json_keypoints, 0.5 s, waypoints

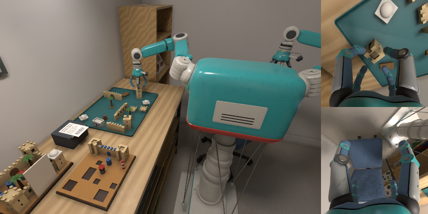R 345 -240 260, 0 0 -100, 0 100 0, 126, tips 0 -73 123, 72 0 123, 0 72 123, -72 0 123. L 260 593 101, 0 0 -100, -95 -31 0, 57, tips 0 35 124, 35 0 123, 0 -35 123, -35 0 123. Base. Camera -759 158 632, 81 22 -54, 27 -96 1
{"right": {"points": [345.0, -239.7, 380.3, 344.8, -312.6, 260.3, 344.8, -166.5, 260.4], "thumb": [0.0, -72.6, 123.2], "index": [72.4, 0.0, 123.3], "middle": [0.0, 72.4, 123.3], "ring": [-72.4, 0.0, 123.3]}, "left": {"points": [260.6, 593.9, 221.5, 223.7, 581.5, 101.6, 296.7, 605.3, 101.3], "thumb": [0.0, 35.2, 123.5], "index": [35.0, 0.0, 122.9], "middle": [0.0, -34.9, 123.2], "ring": [-35.2, 0.0, 123.3]}, "base": [0.0, 0.0, 0.000]}

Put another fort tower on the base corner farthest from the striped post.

{"left": {"points": [260.0, 593.2, 185.4, 227.9, 582.3, 65.6, 291.4, 603.1, 65.3], "thumb": [0.0, 29.2, 123.5], "index": [30.0, 0.0, 123.0], "middle": [0.0, -29.9, 123.2], "ring": [-30.2, 0.0, 123.3]}}
